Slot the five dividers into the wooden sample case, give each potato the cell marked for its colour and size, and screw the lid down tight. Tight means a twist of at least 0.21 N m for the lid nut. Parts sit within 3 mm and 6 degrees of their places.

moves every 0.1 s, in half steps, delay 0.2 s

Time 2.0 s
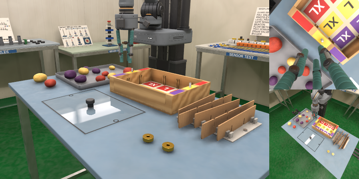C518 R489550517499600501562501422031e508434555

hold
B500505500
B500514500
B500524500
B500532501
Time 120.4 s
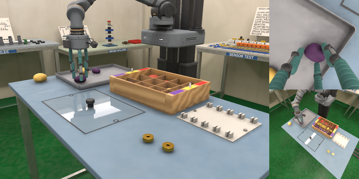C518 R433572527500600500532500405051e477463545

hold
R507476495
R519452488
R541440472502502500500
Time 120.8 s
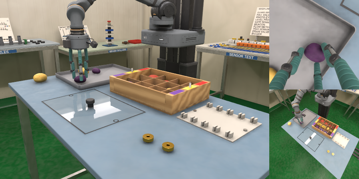C518 R433572527500600500532500405051e477463545

R565444457e562468481
R579454444500502498500
R583464441500504498500
R583472439
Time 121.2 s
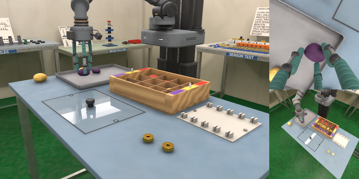C518 R441561521499600500531500405051e487455543

R585476439500502500500
R587480437500502500500
R589484437500504498500
R589488437
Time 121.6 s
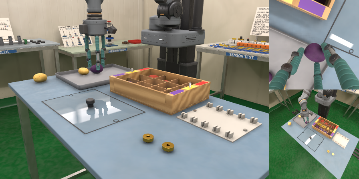C518 R459555508499600500529500404051e501450538

R585490437500502500500
R587492437500502500500
R589496437498504500500
R587502437e553516472
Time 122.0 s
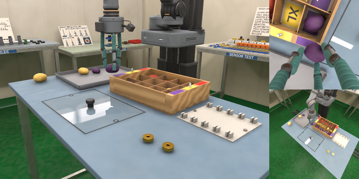C518 R477552494499600500527500404051e513449532

R583508439500502498500
R576516448500502498500
R561524456498502500500
R535532472
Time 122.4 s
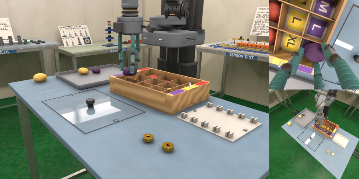C518 R496552480500600501525501403051e524452525

R515536490
R502538496
R500536500500500500514
R500522500500500500507
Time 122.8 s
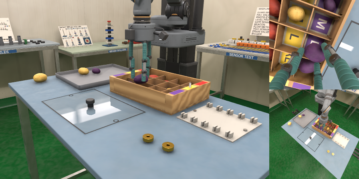C518 R505559474500600500524500403051e529456520

R500508500
hold
hold
hold
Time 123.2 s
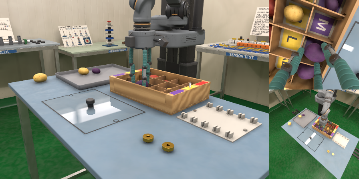C518 R505564474500600500524500403051e528459519

hold
hold
hold
hold
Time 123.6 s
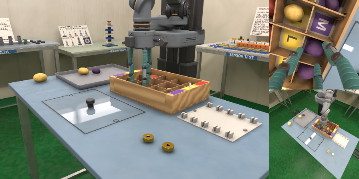C518 R505564474500600500524500403058e528459519

hold
hold
R498496500
R496474502
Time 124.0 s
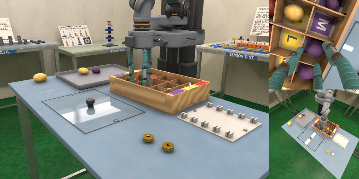C518 R505564474500600500524500403058e528459519

R489450507500502500516
R470436517
R447434526
R426444536500502500500
